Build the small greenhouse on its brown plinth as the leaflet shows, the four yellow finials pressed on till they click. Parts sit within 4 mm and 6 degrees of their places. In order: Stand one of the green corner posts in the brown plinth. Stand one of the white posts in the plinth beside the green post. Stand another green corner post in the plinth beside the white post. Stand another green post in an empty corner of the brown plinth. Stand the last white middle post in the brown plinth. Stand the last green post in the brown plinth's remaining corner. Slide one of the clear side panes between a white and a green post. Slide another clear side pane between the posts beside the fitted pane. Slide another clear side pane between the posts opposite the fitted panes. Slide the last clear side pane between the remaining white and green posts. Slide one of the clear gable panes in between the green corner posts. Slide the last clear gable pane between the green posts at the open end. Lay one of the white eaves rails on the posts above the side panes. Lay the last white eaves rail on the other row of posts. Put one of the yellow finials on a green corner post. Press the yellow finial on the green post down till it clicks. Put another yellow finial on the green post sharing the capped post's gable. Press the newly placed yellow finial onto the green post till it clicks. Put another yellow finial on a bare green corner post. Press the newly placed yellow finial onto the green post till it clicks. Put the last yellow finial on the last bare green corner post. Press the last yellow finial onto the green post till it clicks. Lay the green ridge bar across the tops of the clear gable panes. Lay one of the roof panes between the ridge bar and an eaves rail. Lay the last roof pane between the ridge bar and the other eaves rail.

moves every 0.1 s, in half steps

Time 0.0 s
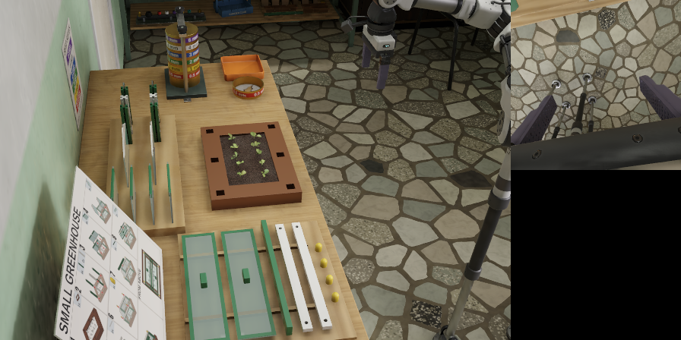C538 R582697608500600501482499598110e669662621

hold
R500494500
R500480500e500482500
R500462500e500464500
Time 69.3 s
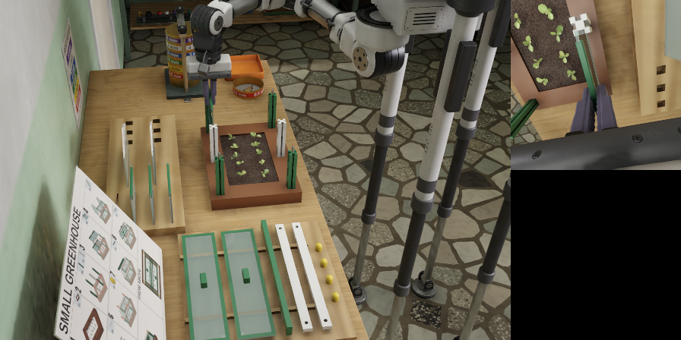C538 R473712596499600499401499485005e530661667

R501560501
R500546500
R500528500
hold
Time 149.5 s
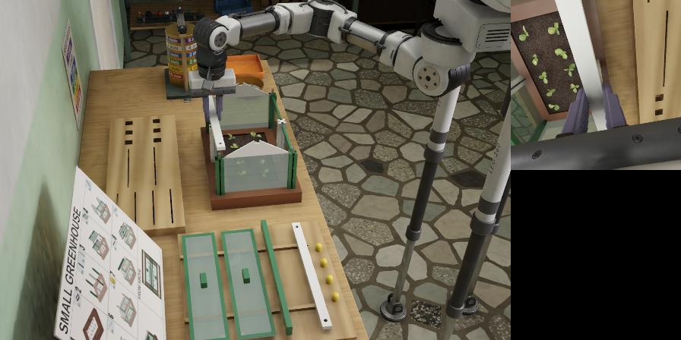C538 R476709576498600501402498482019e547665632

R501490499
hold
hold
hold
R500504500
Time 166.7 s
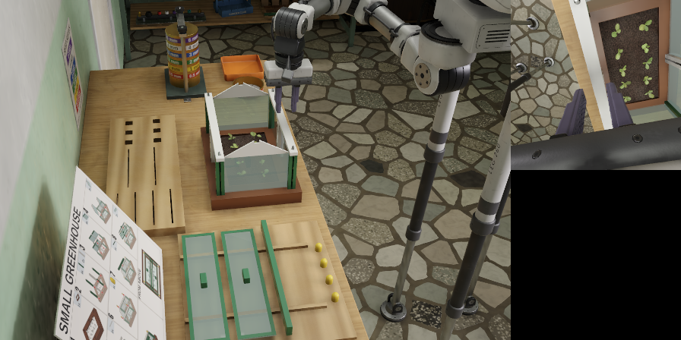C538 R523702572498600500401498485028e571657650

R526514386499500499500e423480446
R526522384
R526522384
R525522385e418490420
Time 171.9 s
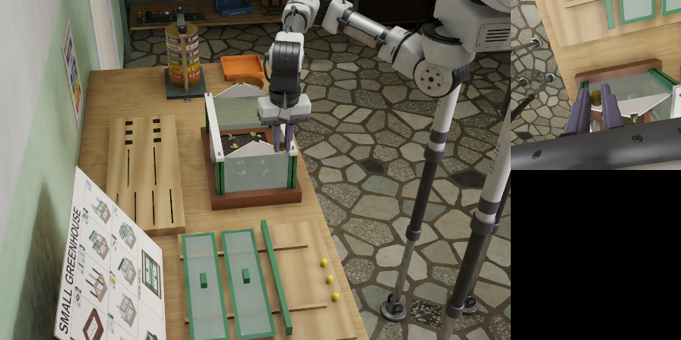C538 R517702535499600500402499482015e542652622

R439488599e542508557
R439486599e540510553
R439486599e536506543
R439486599e533504535
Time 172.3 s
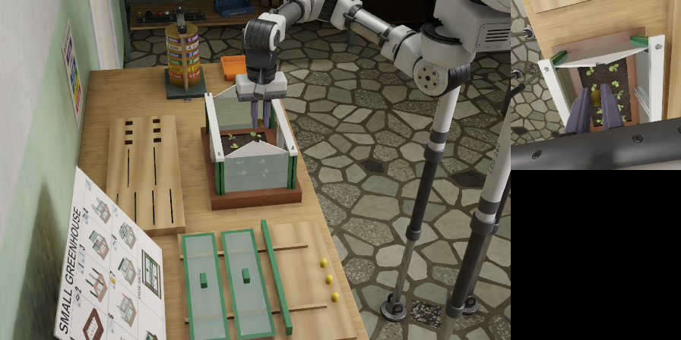C538 R504699555499600500402499482015e550653632

R439486599e530508532
R439486599e526508528
R439486599e522502521
R438486601e516500515
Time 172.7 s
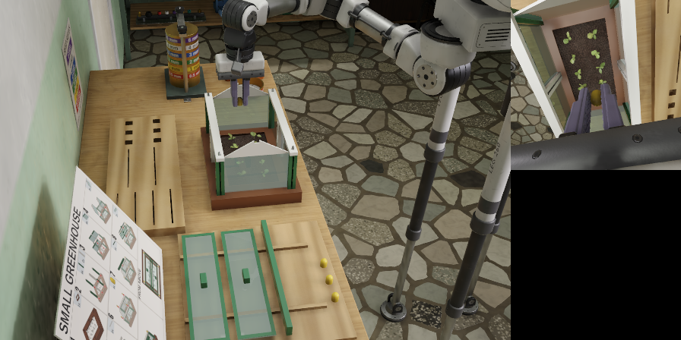C538 R492696575499600500402499482015e555655638

R438486601e511498509
R439486599e508498506
R441488601e500498500
R441492598e497500497
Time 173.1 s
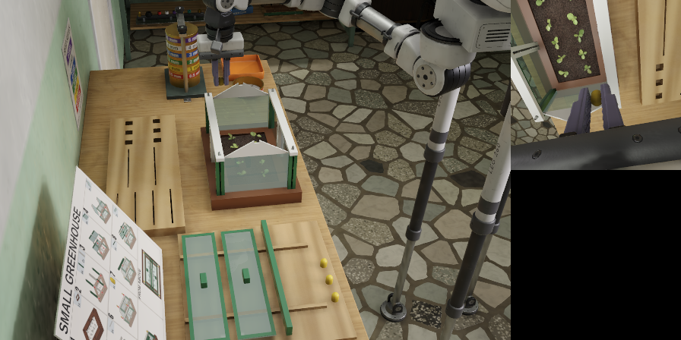C538 R479693595499600500402499482015e557654639

R447516584e494510497
R458542566e494524500
R476558536e498528504
R491552514
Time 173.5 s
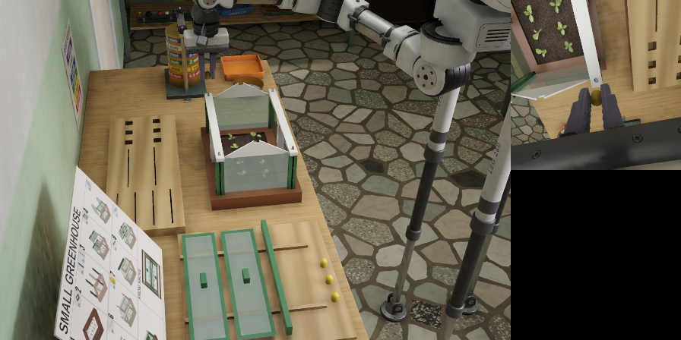C538 R471700609499600500402499482015e555658639

R500532500
hold
hold
hold
R501512499499504499500
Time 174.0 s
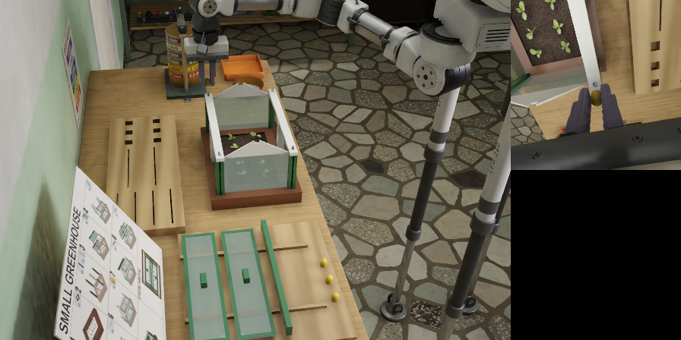C538 R471704609499600501402499482015e556660640

R501522499499506499500
R500528500
R500522500
R500512500
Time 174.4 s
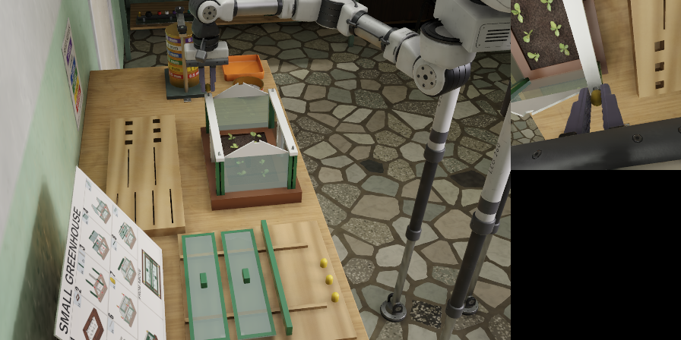C538 R471708609499600500401499485015e556663640

R500504500
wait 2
R500504500
R500508500
R500512500
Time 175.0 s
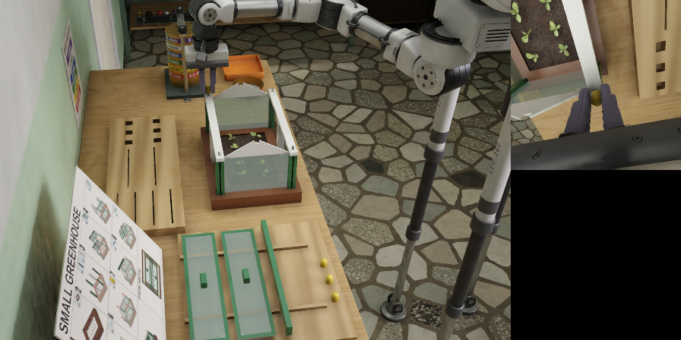C538 R471710609499600500401499485015e556663640

R500512500
R500512500
R500508500
R500504500
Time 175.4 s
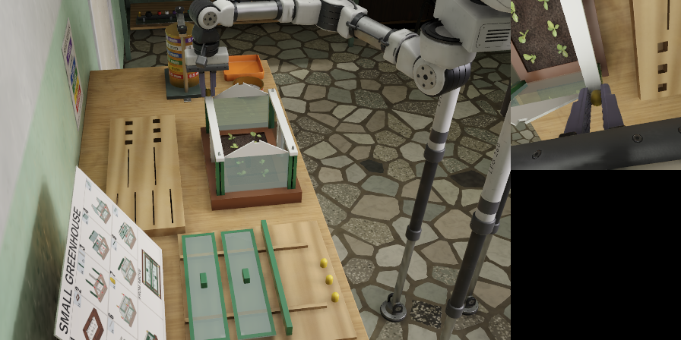C538 R471712609499600500401499485015e556665640

R500500500
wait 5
R500500500500500500511
hold
hold
hold
hold
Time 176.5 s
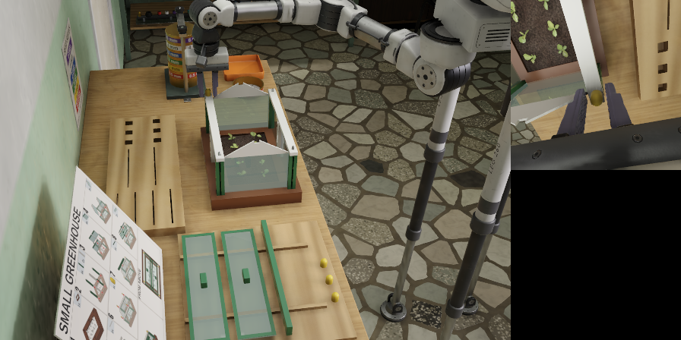C538 R471712609499600500401499485026e556665640

hold
R500498500
R500488503
R500478503
R498476504
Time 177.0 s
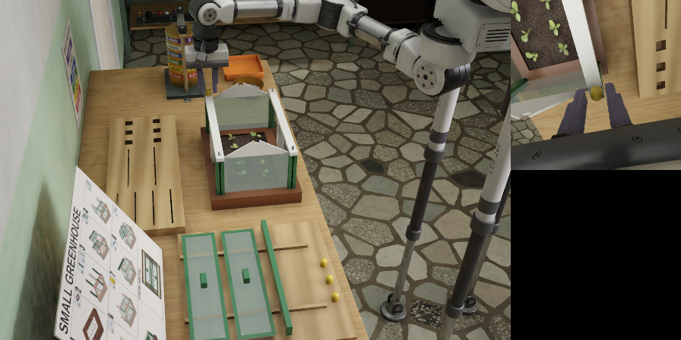C538 R471709610499600500401499485026e556664640

R498480504
R500488503
hold
hold
R500500500500500500474
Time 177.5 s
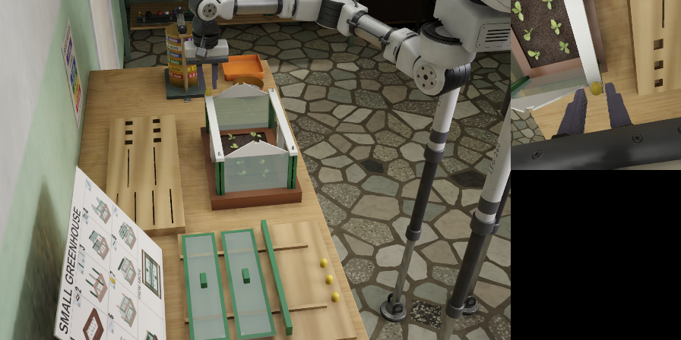C538 R471707610499600500401499485026e556663640

hold
hold
hold
hold
